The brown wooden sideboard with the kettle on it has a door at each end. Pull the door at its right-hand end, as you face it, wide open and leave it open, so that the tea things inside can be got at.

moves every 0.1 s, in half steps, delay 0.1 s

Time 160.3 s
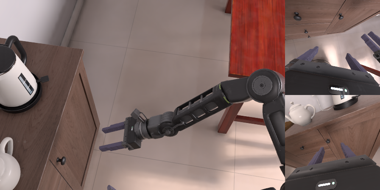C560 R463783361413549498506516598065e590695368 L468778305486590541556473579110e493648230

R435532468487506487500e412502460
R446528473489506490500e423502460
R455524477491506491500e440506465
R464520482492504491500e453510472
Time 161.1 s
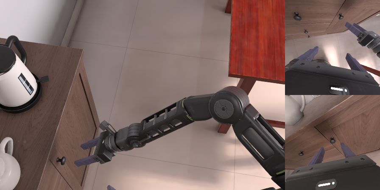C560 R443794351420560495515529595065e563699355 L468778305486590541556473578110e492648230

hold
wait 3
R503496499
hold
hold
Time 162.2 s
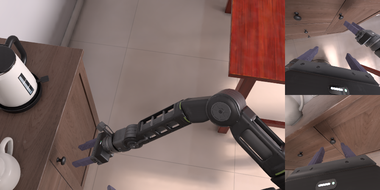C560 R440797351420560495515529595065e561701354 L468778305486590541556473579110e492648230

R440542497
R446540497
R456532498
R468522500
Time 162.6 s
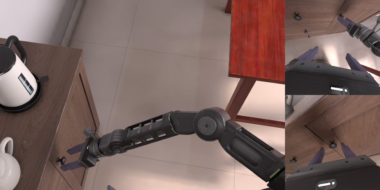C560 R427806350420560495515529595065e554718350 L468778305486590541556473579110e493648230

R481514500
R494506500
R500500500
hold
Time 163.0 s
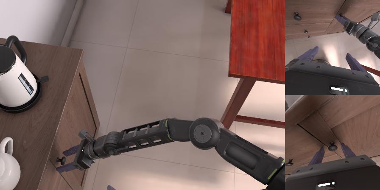C560 R423809350420560495515529595065e552728346 L468778304486590541556473579110e493648230

R502498501500500500460
R503498499500500500460
R503496499500500500460
hold
hold
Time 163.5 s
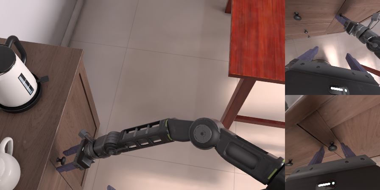C560 R423809350420560495515529595065e552728346 L468778305486590541556473579110e492648230

R502498501500500500460
R502498501500500500460
R503498499500500500462
hold
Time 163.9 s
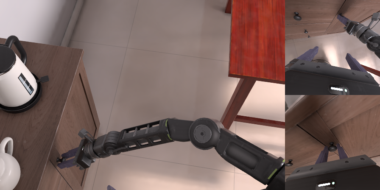C560 R423809350420560495515529595034e552728346 L468778305486590541556473579110e492648230

hold
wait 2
R508498496502498501500
R514498496504498501500
R521498494508494501500
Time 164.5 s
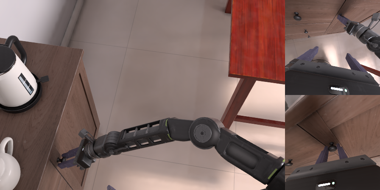C560 R424809350420560495515528595034e552727346 L468778305486590541556473579110e493648230

R532498494511492499500
R540498494515490501500
R544498494516488501500
R548498495519486500500
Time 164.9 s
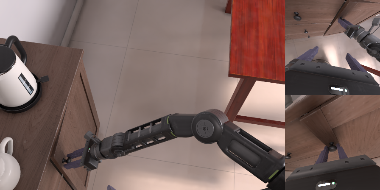C560 R430809350420559496510520597034e553720348 L468778305486590541556473578110e493648230

R554498497523486499500
R559496499528484499500
R565496501530482499500
R570496504532482500500
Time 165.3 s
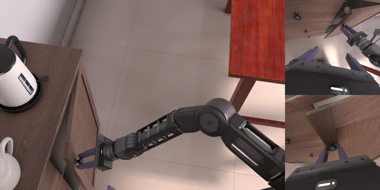C560 R442809350420560497499504600034e555708350 L468778305486590541556473578110e493648230

R575496508532480500500
R577496511532480498500
R577498515534480499500
R578498518534480499500e511466497
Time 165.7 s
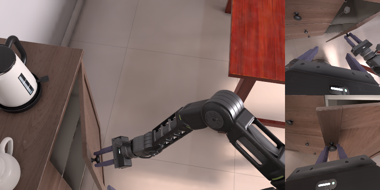C560 R459809352420560498483481597034e557697349 L468778305486590541556473579110e493648230

R581500523532480498500
R585500528534480499500
R588500534536480499500
R590500540536480499500
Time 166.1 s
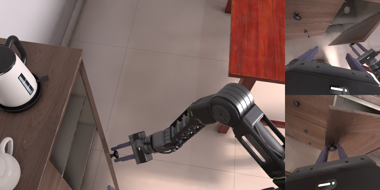C560 R477809358421561500469459586034e561689350 L468778305486590541556473578110e492648230

R592500547532482498500
R592500554530482497500
R590500559530484497500
R587500567528484499500
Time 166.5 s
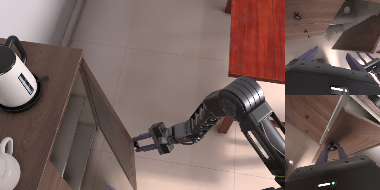C560 R497809369421561503457441569034e567685353 L468778305486590541556473578110e492648230

R583500572526486498500
R578500577526488498500
R573500579524488497500
R571500585523488499500e525516521
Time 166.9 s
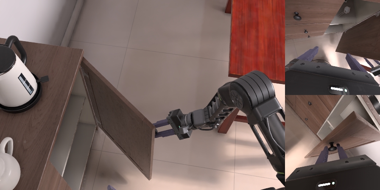C560 R515809385422562505449432552034e574685357 L468778305486590541556473578110e492648230

R565500589523490499500e523522520
R560500592522490499500e523526520
R555500594522492499500e522532522
R550500597522492499500
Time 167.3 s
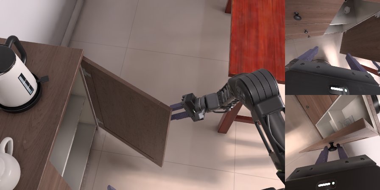C560 R529809404422563507444426536034e580689362 L468778305486590541556473579110e493648230

R543500599520492498500
R538500601518492497500
R534500602518492497500
R525500597516494497500
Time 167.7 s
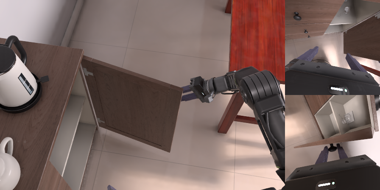C560 R538809426422562510441423521034e585698367 L468778305486590541556473578110e493648230

R519500589516494497500
R514498578513496498500
R510498571511498497500
R506498559509498497500
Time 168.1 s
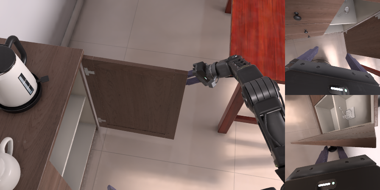C560 R542809445423563512438422511034e591712371 L468778305486590541556473579110e493648230

R504498546509498499500
R502498532506500500500
R501498523504500499500
hold
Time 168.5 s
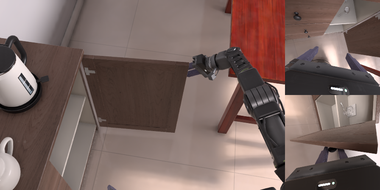C560 R543809454424563513437423505034e595724371 L468778305486590541556473579110e493648230

hold
R500498500
hold
hold
